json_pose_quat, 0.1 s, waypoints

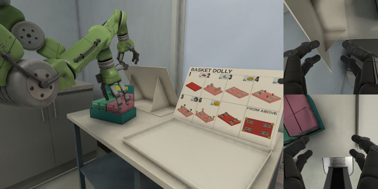R 423 -26 143, 31 10 -95, -6 -99 -12, 90, tips 18 -53 147, 18 53 147, -18 53 147, -18 -52 147. L 663 180 286, 44 26 -86, -87 33 -35, 47, tips 19 32 146, 18 -32 147, -18 -32 146, -18 31 147. Base. Camera 51 -587 320, 66 72 -23, 73 -68 -1
{"right": {"position": [0.423, -0.026, 0.143], "rotation": [0.056, -0.986, 0.041, -0.153], "gripper": 0.090, "thumb": [0.018, -0.053, 0.147], "index": [0.018, 0.053, 0.147], "middle": [-0.018, 0.053, 0.147], "ring": [-0.018, -0.052, 0.147]}, "left": {"position": [0.663, 0.180, 0.286], "rotation": [0.265, -0.577, 0.772, -0.030], "gripper": 0.047, "thumb": [0.019, 0.032, 0.146], "index": [0.018, -0.032, 0.147], "middle": [-0.018, -0.032, 0.146], "ring": [-0.018, 0.031, 0.147]}, "base": [0.000, 0.000, 0.000]}

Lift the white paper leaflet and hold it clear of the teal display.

{"right": {"position": [0.417, -0.036, 0.139], "rotation": [0.044, -0.985, -0.039, -0.161], "ring": [-0.018, -0.053, 0.147]}, "left": {"position": [0.685, 0.164, 0.285], "rotation": [0.280, -0.625, 0.727, -0.044], "gripper": 0.048, "thumb": [0.019, 0.032, 0.147], "middle": [-0.018, -0.031, 0.147]}, "base": [-0.001, 0.001, 0.000]}
